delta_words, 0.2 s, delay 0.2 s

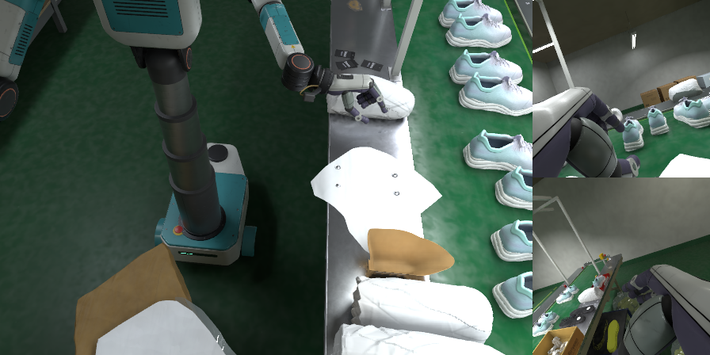R -422 430 310, 85 46 -27, -28 -4 -96, 93, tips 15 -10 122, 21 103 119, 4 105 123, -13 105 119, -28 101 98. L 273 738 757, 59 72 -36, -80 59 -11, 18, tips 15 -22 122, 15 -73 123, 7 -36 87, -9 -32 78, -18 -33 70. Camera 919, 0 80 60, 100 0 0

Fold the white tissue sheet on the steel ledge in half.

R right 0 L left 22 down 9 away 4 tipaway 3 cw 2 tipright 2 open 1t500501500i500499500m500500500r500500500l501500500
